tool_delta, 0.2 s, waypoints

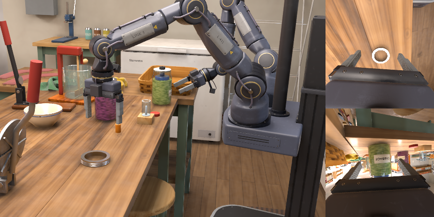R 89 452 1812, -89 42 -16, 18 0 -98, 110. L -179 401 1191, 1 100 0, 88 -1 -47, 110. Base. Camera 530, 1 29 96, 100 -3 0

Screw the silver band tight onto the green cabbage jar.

R500500500 L461507536501500484500 B500500500
